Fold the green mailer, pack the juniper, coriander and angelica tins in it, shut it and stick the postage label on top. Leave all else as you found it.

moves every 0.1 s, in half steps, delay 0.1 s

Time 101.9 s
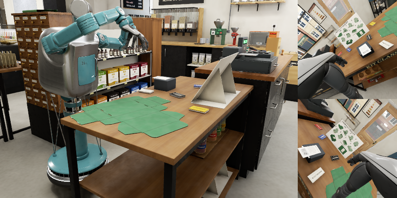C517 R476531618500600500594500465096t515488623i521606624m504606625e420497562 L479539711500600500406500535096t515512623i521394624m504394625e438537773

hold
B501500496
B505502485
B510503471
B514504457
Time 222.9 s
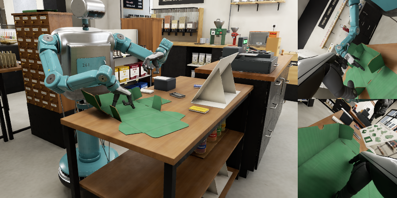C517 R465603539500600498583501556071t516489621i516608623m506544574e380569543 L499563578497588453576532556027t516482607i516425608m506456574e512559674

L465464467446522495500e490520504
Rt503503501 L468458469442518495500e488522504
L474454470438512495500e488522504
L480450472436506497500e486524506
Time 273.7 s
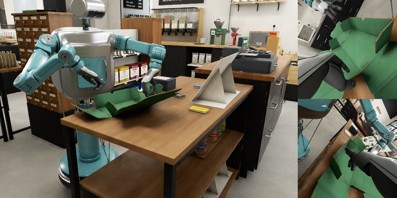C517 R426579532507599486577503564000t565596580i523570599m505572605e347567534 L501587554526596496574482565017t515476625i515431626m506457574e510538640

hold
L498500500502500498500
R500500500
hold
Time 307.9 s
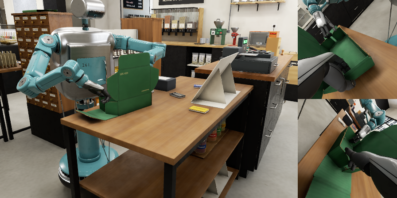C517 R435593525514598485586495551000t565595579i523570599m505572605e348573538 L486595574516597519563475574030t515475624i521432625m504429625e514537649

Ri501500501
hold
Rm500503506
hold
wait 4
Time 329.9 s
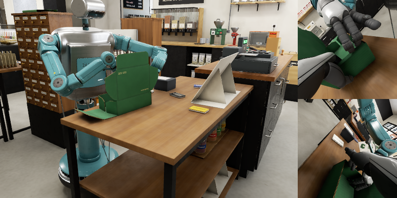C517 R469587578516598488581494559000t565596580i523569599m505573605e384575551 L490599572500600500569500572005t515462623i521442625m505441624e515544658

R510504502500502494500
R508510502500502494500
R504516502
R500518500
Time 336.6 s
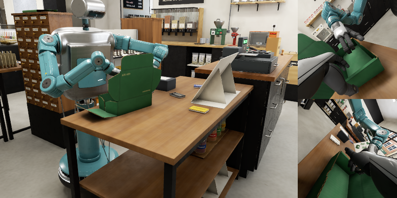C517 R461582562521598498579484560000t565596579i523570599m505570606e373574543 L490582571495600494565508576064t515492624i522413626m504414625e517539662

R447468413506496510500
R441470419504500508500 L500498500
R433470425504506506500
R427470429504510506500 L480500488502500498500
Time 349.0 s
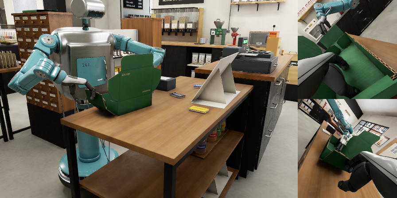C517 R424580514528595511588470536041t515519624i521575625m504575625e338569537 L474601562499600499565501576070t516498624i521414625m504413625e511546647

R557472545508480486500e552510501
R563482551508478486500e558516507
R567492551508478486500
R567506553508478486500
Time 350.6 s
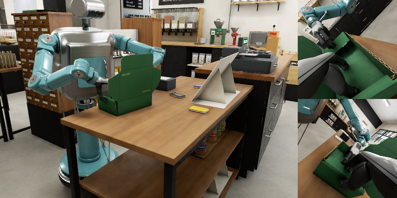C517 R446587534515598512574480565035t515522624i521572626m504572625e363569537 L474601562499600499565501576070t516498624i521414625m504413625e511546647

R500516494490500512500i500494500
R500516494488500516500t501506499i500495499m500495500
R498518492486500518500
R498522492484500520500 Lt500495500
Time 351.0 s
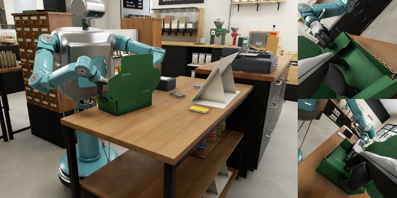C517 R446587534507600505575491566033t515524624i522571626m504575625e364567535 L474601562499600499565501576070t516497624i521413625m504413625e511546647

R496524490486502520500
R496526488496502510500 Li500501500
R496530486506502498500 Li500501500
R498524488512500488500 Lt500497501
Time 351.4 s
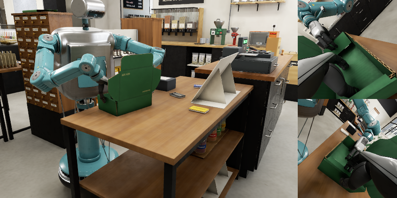C517 R445590533500600500575500566030t516528624i522571626m504574626e367565535 L474601562499600499565501576070t516497624i521413625m504412625e511546647

R504512492510500488500
R506512496498500504500m500499499
R508516498484500520500i499496499
R508518500478500526500t500503500i499494499m500497500 Li500499501
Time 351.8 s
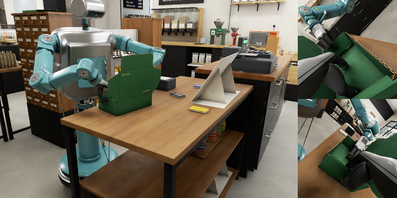C517 R446592533502600502575497566026t516528624i522569625m504571625e365567536 L474601562499600499565501576070t516498624i521413625m504413625e511546647

R506520498476502526500 Li500499500
R504518498478502526500m500498500
R502518496482500524500e530492504
R500514494488500516500
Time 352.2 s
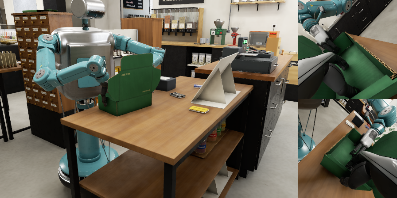C517 R446594533485598486574520564022t516531624i521567625m504569625e371563535 L474601562500600499565501576070t516498624i521413625m504413624e511546647

R500512494
hold
hold
hold
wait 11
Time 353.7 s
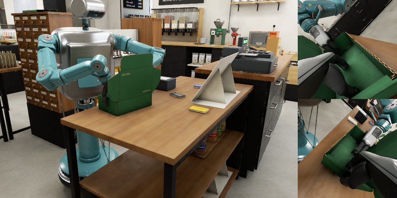C517 R446595533481597482573526563022t516531624i521566625m504569625e374562536 L474601562500600499565501576070t516498624i521413625m504413624e512546647

hold
hold
hold
hold
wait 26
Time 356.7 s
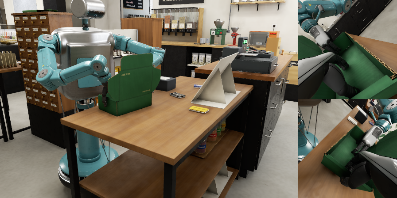C517 R446595533481597482573526563021t516531624i521566625m504569625e374562536 L474601562500600499565501576070t516498624i521413625m504413624e512546647

hold
hold
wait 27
R500506494510496490500t499499500i500498500
R500506496520492478500t499496500i500501500m500501500
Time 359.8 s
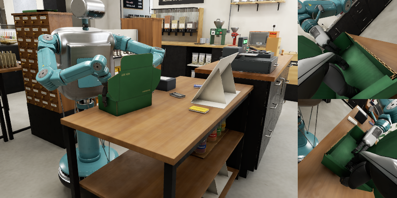C517 R446595533481597483573525564021t516531624i521566625m504569625e374562536 L474601562500600499565501576070t516498624i521413625m504413624e512546647

R500504496526490474500t499493500i500504500m500502500
R504504498524492474500t500493501i500505501
R510504494516494484500t500495501
R512508488i500502500
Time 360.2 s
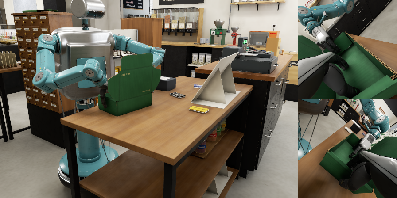C517 R447595534497600497571504570030t515525624i521570625m504571625e369566536 L474601562500600499565501576070t516498624i521413625m504413624e512546647

R514512486
R514516486t500504500i500498500m500501501
R510514490t500506500i500499500
Rt500506500
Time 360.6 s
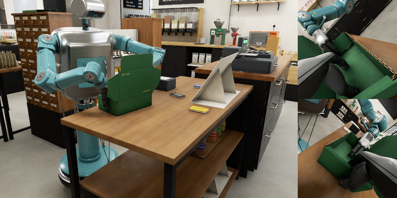C517 R449597532500600500570500571033t515523625i521572626m504572625e371566537 L474601562500600499565501576070t516498624i521413625m504413624e512546647

R502506496t500505500
Rt500500499i500498500m500499500
R500506494t501510497i500492498m500495498
R498506492t502520493i500485496m500492497
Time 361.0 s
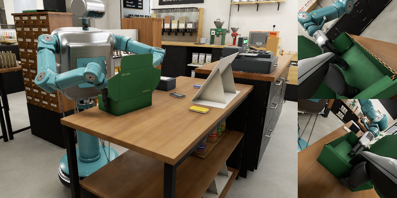C517 R449598532500600500570500571028t515528624i521571626m504572626e372566537 L474601562500600499565501576070t516498624i521413625m504413624e512546647

R496506490t503526490i499481494m500490497
R496504492t502522491
Ri499484495m500493498
R502502498t502518494i500484495
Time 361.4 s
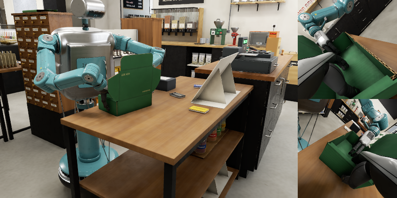C517 R448598530500600500570500571013t516538621i521566624m504566624e371566536 L474601562500600499565501576070t516498624i521413625m504413624e512546647

Ri500483495m501493498
Rt502518493m501493498
Rt502519492i499482494m500492497
hold
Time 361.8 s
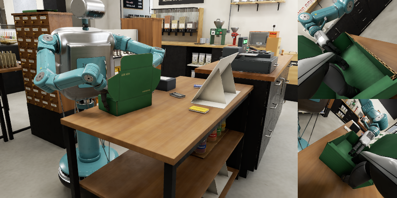C517 R448598530500600500571500571011t516538622i522564625m505565624e371566536 L474601562500600499565501576070t516498624i521413625m504413624e512546647

hold
hold
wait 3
R504502502492500508500
R506500504482502518500
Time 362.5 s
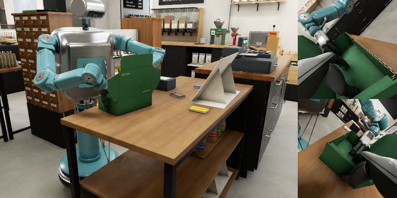C517 R448598530500600500570501571011t516538622i521564625m504564624e371566536 L474601562500600499565501576070t516498624i521413625m504413624e512546647

R508500506478500524500
R508502504478500524500
R508502504478500524500
R506502504480500522500t502521492i499486495m501495499
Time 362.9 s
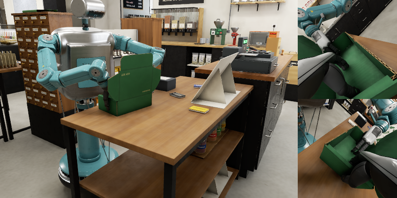C517 R448598531488598487570518569010t515537623i521562624m504563623e375562536 L474601562500600499565501576070t516498624i521413625m504413624e512546647

R506502502488500514500
R504500500498500504500
R500500498510500490500t503523490
R498500496520500480500
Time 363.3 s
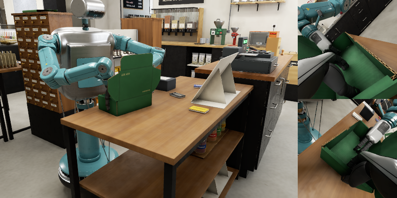C517 R449598531477594477567533566010t515537623i521561624m505562623e379560536 L474601562500600499565501576070t516498624i521413625m504413624e512546647

R498500496526500474500t503524490i499485495m500494498
R498500496528500472500
R498500496528498472500
R500502496526498474500
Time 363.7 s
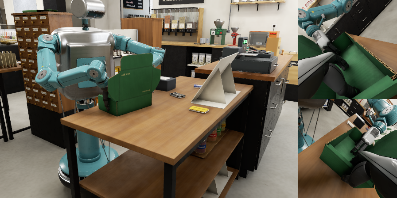C517 R448598531490599490570514570008t515538623i520561624m505561624e372564536 L474601562500600499565501576070t516498624i521413625m504413624e512546647

R502502498518500482500
R504502500506500494500
R506502502496500506500
R508502502490500512500
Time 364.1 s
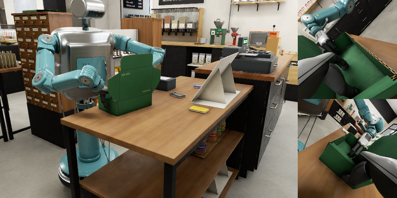C517 R448598530505600504571494570006t515539623i520560625m504561624e369567536 L474601562500600499565501576070t516498624i521414625m504413624e512546647

hold
hold
R504502500502500498500
hold
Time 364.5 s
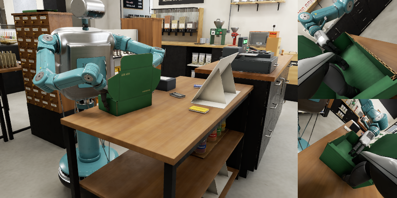C517 R448598530499600500571501571006t515539623i520560625m504561624e370565536 L474601562500600499565501576070t516498624i521413625m504413624e512546647

hold
R508502502492500510500
R508502504482500520500
R510502506476500524500
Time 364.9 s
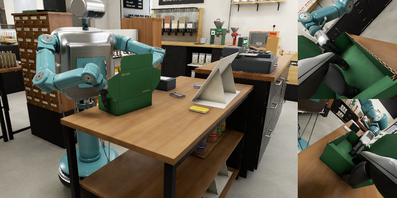C517 R448598530498600498571503570006t515539623i520560625m504561624e371565536 L474601562500600499565501576070t516498624i521414625m504413624e512546647

R510504504476500524500
R510504504478500524500
R508504504482500520500
R506504502488500512500
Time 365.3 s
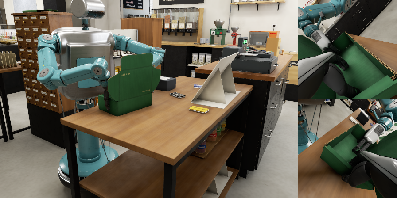C517 R448598531481596481569527568005t515539623i520559624m505559623e376561536 L474601562500600499565501576070t516498624i521413625m504413624e512546647

R506504500496500504500
R504504498510500492500
R500502496522498480500
R498502496526498474500
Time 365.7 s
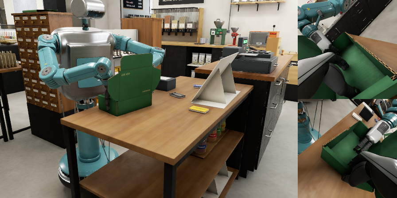C517 R448598531479595479568530567005t515538623i520558624m505559623e377560536 L474601562500600499565501576070t516498624i521413625m504413624e512546647

R498502494526500472500t504524489i500487494m500496499
R498502494526500472500
R500502494524500476500
R502502498512500490500
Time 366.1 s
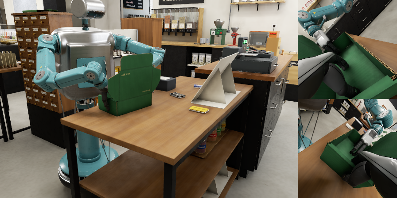C517 R448598530497600497571504571004t515540623i520559624m504559623e370565536 L474601562500600499565501576070t516498624i521413625m504413624e512546647

R506502500500500502500
R506502502496500504500t503521491i500485494m500494498
hold
hold
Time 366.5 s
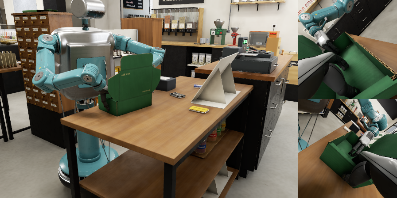C517 R448598530500600500571500571004t515540622i520559624m504560624e369565536 L474601562500600499565501576070t516498624i521413625m504413624e512546647

hold
Rt503518493i500488495m500496498
Rt503515494i500490496m500497498
Rt503514495i499491497m500497499
Rt502512496i499492497m500498499
Ri499493497
Rt502511496
Ri500493498m500498499
hold
Rt502510497i500494498
L504526510
L506504512500502502500
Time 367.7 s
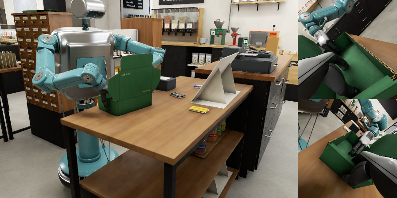C517 R448598530501600500571500570005t515539623i521559625m504560624e369565536 L474601562500600499565501576070t516498624i521413625m504413624e512546647

Rm500499499 L506474512
L504442510t500498500
L496418502498500502500t499500500
L488412498496498504500t500500499e508458502
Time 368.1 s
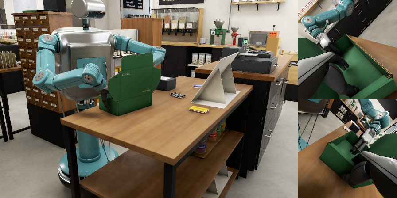C517 R448598530501600500571499571005t515540623i521559624m504560624e369565536 L475596564499600499566501575067t515494625i521412625m504412625e513543649

Re504504506 L476414494492498508500t500501500e508462502
L462418489486496514500
L464440489486496512500
L480470494492496508500
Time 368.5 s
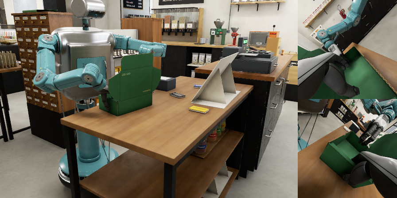C517 R448598530501600500571499571005t515540623i521560625m504561624e370566536 L470578562494600493564509576068t515495624i521412625m504412625e515536650

hold
Rt501508497i500492497m500497499
hold
hold
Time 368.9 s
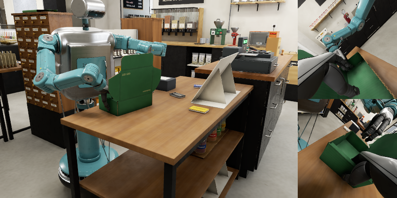C517 R448598530501600500571499571005t515540623i521560624m504561624e370566536 L467574561491599490562514577068t515495625i521412625m504412625e515536650

hold
L498500502
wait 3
Lt505497501i500496500m500499500
Lt531480499i501486499m500491501
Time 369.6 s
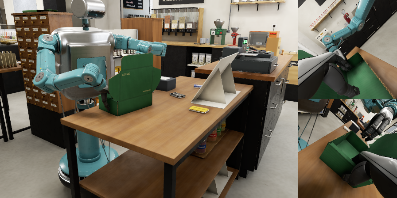C517 R448598530501600500571499571005t515540623i522559624m504560624e370566536 L467573562491599490562514577068t515495625i521412625m504412625e515536650

Lt552456486i503467490m500472500
Lt549434468i504458480m500450489
Lt517427455i504466479m500449478
Lt488442461i502481486m500466478
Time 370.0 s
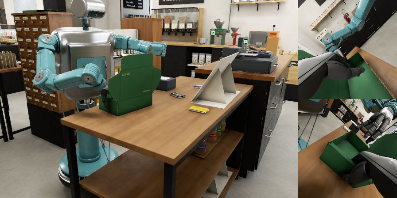C517 R448598530501600500571499571005t515540623i522559624m504560624e370566536 L467574562491599490562514577059t569454612i524380616m504381625e515536650

Lt481468479i501491492
Lt490489493i500499499m501496496
Lt497499500i499516509m501509507
Lt502503503i498540512m501534517
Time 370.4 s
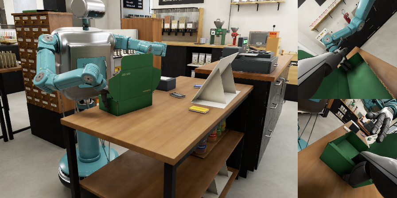C517 R448598530501600500571499571005t515540623i522559624m504560624e370566536 L467574562491599490562514577030t560398575i526360601m504348603e515536650

Lt502504504i498549503m500555511
Lt504505503i498538494m500550500
Lt505504501i499518494m500530494
Lt504502500i500507496
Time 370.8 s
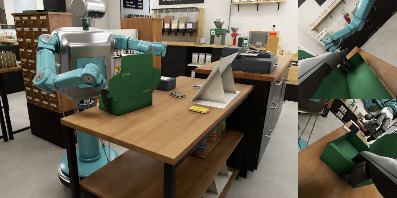C517 R448598530501600500571499571005t515540623i522559624m504560624e370566536 L467574562491599490562514577000t561402579i523412609m505402617e515536650

Lt502501501i500503498m500506497
Lt500501501
L482506494498498496500i500506495m500508493
L450518479494496488500t499500500i500507495m500508494
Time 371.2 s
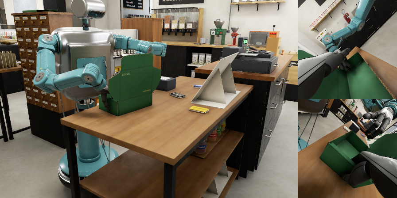C517 R448598530501600500571499571005t515540623i522559624m504560624e370566536 L467574562491599490562514577000t565404579i523419605m505415612e515536650

L426526469492492484500t498499500i500506496m500507495
L419528465490492482500t497498499i499506497m500506497
L419528465488492482500t495498499i499506497m500507496
L419528465490492482500t502501500i500503500m500503500
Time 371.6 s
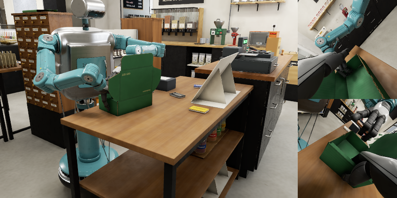C517 R448598530501600500571499571005t515540623i522559624m504560624e370566536 L455578556501599485560511579000t563403579i523428599m505425605e511536641

L434522471492492486500
L466512485
hold
hold
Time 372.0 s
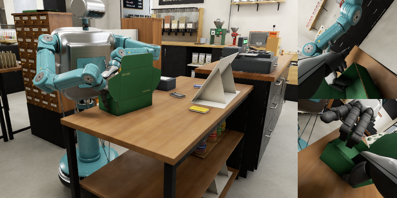C517 R448598530501600500571499571005t515540623i522559624m504560624e370566536 L442583550512597480557510582000t564404579i523431599m505428605e504539630

hold
L498528494e496508496
L494554490502500500500
L494550492
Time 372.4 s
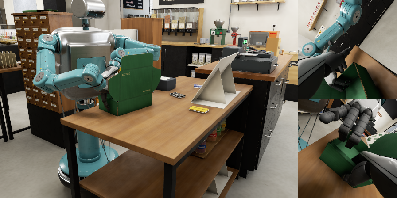C517 R448598530501600500571499571005t515540623i522559624m504560624e370566536 L442584550512597480557510582000t564404579i523431599m505428605e503540629

L498528496
L502530502
L502534502i500499501m500498503
L502536502504500498500m500498504
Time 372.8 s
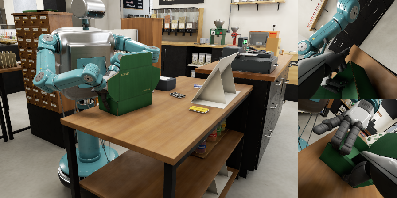C517 R448598530501600500571500570005t515540623i522559624m504560624e370566536 L441589549511597478557512581000t564404579i523431598m505429602e502543629

L504540504504500500500m501498505
L506540506504500500500i500499502m501498505
L506540506504500500500m501498506
Li500500503m501498506
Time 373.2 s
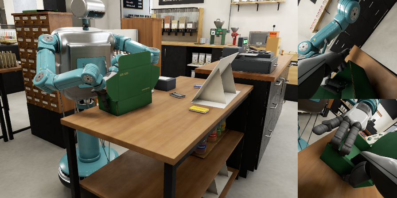C517 R448599530500600500571500570005t515539623i522559624m504560624e370566536 L441590548508596474557517580000t564404579i523430598m505428603e503545631

Lm501498506
Rt503510497i499494498m500497499 L506538504m501498506
hold
Li500502501m501499505
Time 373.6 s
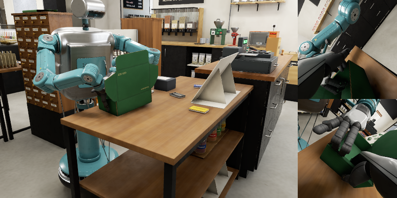C517 R448599530500600500571500570005t515539623i521559624m504560624e370566536 L441590548507596472557520580000t564404579i523429600m505427605e503546632

hold
L506538504512498494500i500503500m501500504
Li500503499m501501504
hold
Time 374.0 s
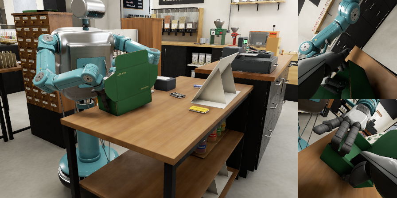C517 R448599530500600500571500570005t515539623i521559624m504560624e370566536 L441590548507596472557520580000t564404579i523429601m505427606e503546632

hold
L506524504
L506508506m501502504
L510488508512500496500i500501499
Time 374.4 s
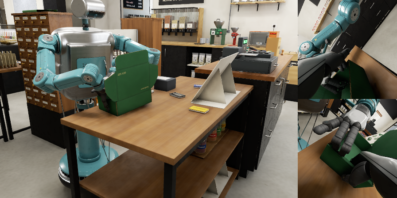C517 R448599530500600500571500570005t515539623i521559624m504560624e370566536 L441590548507596472557519580000t564404579i523431600m505427606e503546632

L518470514510502500500i500499499
L534456529510504504500m500501500
L553452545512504506500m499500497
L567456557514504508500m499499496
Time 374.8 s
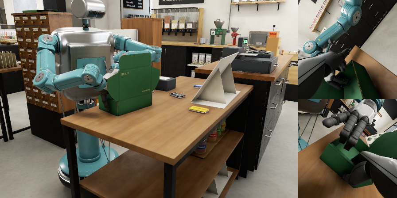C517 R448599530501600500571499571005t516540623i521559624m504560624e370566536 L445584552506597478558515580000t564404579i523431599m506429609e507541634

L575460563514504510500e543460579
R498500500500506500500 L575466571512504508500e537466585
R498498500500514500500 L573470575510502506500
R498500500500522500500 L571474577510500504500
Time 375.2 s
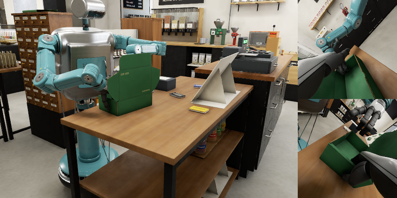C517 R448599530500600500572499570005t515540623i521559624m504560624e369566536 L459576565500599486559511580000t564404579i523431599m505428605e515533650

R500500502500528500500 L571476579510498504500
R500500504500532500500 L571476579508498502500
R500500504500532500500 L569478581508498502500
R502500506500532500500 L563486585508498502500
